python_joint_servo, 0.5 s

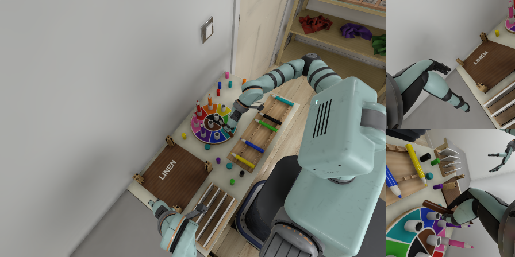R joints 57 63 -47 127 -119 60 127, 446 -90 857, 39 11 -92, -16 99 5, 4, tips 13 28 104, 13 52 105, 6 38 53. L joints -1 94 39 138 112 -96 80, 397 329 1005, 0 0 -100, -100 0 0, 81, tips 13 10 103, 18 -89 104, 3 -90 105. Torso joints 168. Base. Camera 223 294 1684, 37 -32 -87, -80 -59 -12
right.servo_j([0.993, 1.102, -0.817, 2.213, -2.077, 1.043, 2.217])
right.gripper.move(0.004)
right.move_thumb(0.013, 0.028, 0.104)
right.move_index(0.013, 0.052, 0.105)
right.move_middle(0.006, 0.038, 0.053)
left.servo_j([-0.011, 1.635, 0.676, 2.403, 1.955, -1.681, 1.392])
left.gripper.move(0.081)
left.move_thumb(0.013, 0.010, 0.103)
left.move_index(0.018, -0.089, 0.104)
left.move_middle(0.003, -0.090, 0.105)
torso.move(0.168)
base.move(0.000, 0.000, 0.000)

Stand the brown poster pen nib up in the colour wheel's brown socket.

right.servo_j([0.909, 1.112, -0.773, 2.168, -2.207, 0.781, 2.068])
right.gripper.move(0.000)
right.move_thumb(0.014, 0.040, 0.100)
right.move_index(0.015, 0.040, 0.101)
right.move_middle(0.006, 0.037, 0.053)
left.servo_j([-0.011, 1.635, 0.679, 2.402, 1.957, -1.683, 1.393])
